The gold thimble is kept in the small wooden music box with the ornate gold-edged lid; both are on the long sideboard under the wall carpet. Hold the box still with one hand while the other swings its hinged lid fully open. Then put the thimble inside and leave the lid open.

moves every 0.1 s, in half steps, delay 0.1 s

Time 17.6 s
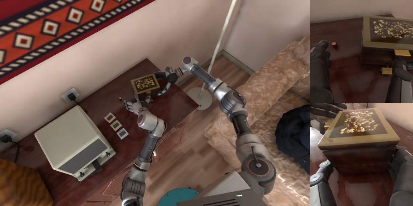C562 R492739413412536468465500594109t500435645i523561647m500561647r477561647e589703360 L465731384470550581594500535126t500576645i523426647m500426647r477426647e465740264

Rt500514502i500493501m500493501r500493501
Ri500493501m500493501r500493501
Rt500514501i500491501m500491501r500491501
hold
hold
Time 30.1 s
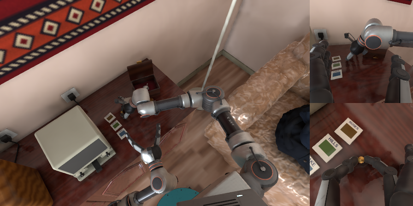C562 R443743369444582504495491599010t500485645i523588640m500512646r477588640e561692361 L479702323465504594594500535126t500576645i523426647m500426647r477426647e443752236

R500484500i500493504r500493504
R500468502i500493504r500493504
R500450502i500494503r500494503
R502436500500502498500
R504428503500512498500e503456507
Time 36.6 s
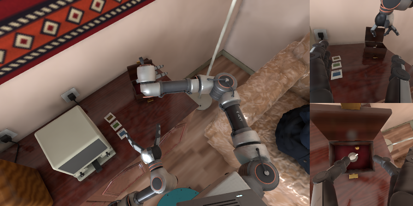C562 R483704402492584554592484537051t500465645i523598633m500534647r477602629e571671365 L479702323465504594594500535126t500576645i523426647m500426647r477426647e443753236

R524446441504494515500
R517462458502496511500i500504496
R508478477499496506500e520490501
R502492490e508490499
Le498502502
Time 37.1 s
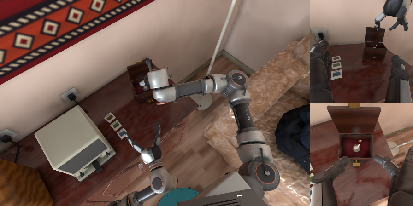C562 R486695392483581556591492541052t500464645i523598633m500534647r477603629e579669365 L479702323465504594594499535126t500576645i523426647m500426647r477426647e443752236

Ri500504496
hold
hold
hold
Ri500504496
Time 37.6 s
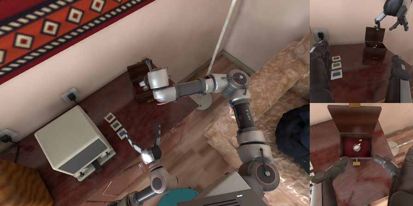C562 R486695392483582555591492541052t500464645i523598633m500534647r477603629e580668365 L479702323465504594594500535126t500576645i523426647m500426647r477426647e443752236

hold
hold
hold
hold
Ri500504496
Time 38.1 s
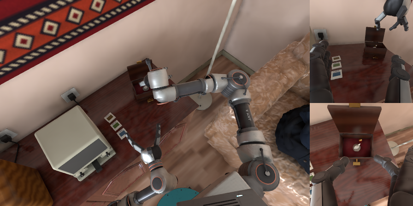C562 R486695392483582555591492541052t500464645i523597634m500534647r477603629e580668365 L479702323465504594594500535126t500576645i523426647m500426647r477426647e443752236

hold
hold
hold
Ri500504497
hold
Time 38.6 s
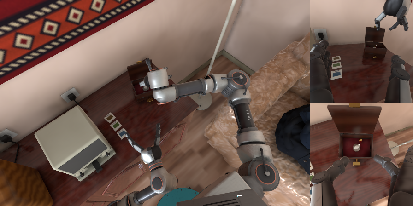C562 R486695392483582555591492541052t500464645i523597634m500534647r477603629e580668365 L479702323465504594594500535126t500576645i523426647m500426647r477426647e443752236

hold
Ri500504496
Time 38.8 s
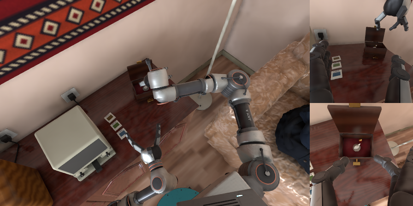C562 R486695392483582555591492541052t500464645i523599632m500534647r477603629e580668365 L479702323465504594594500535126t500576645i523426647m500426647r477426647e443752236

hold
Ri500504497
Ri500502498
Ri500504496
Ri500502498
done
